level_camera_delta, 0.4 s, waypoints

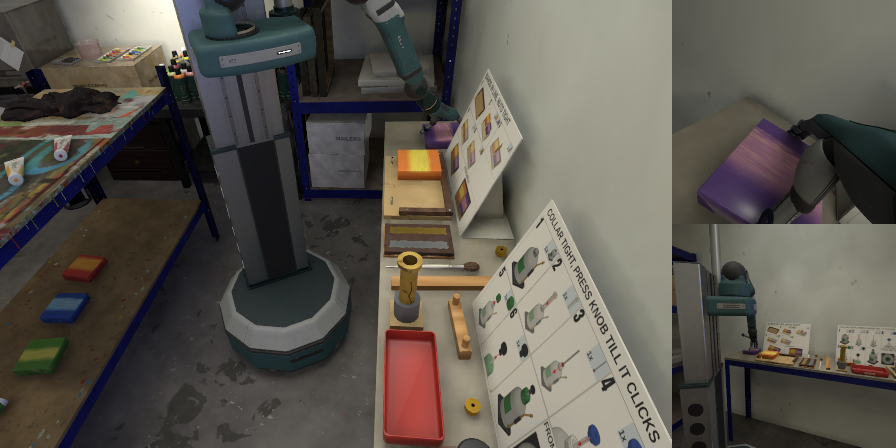R 340 706 1334, 2 96 26, 100 -1 -6, 96, tips 16 -28 113, 21 113 120, 5 112 122. Base. Camera 735, -4 64 77, 100 6 0

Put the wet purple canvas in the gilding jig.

R455501492486482500500t497501501i500494502m499494501 B500500500
